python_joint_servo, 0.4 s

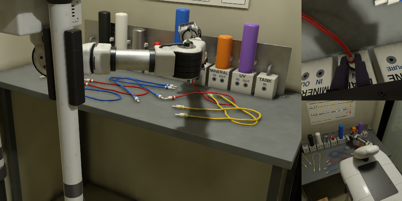R joints 64 89 -87 94 75 -69 31, 861 -162 48, 47 0 -88, -1 100 -1, 12. Torso joints 588. Base. Camera -470 -717 479, 81 46 -36, 51 -86 4
arm.servo_j([1.123, 1.555, -1.513, 1.642, 1.307, -1.210, 0.545])
arm.gripper.move(0.012)
torso.move(0.588)
base.move(0.000, 0.000, 0.000)

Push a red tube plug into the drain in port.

arm.servo_j([1.055, 1.547, -1.509, 1.534, 1.310, -1.207, 0.509])
arm.gripper.move(0.000)
base.move(-0.001, 0.000, 0.000)
